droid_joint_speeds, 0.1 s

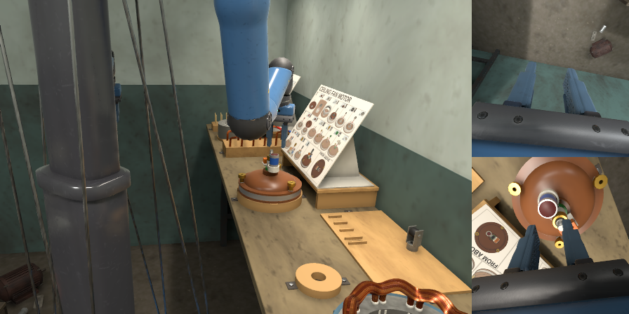R joints -13 11 102 0 -111 -3, 504 -123 191, 1 0 -100, -28 96 0, 34. L joints 44 -7 126 1 -103 -1, 349 457 219, 19 18 -97, -67 74 0, 40. Torso joints 845. Base. Camera -520 -591 515, 81 49 -32, 52 -85 2

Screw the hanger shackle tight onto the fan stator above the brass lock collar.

[0.39, -0.26, 0.26, 0.00, 0.13, 0.05, 0.53, 0.00, 0.00, 0.01, 0.00, 0.00, 0.00, 0.58, 0.000, 0.000, 0.000, 0.00]
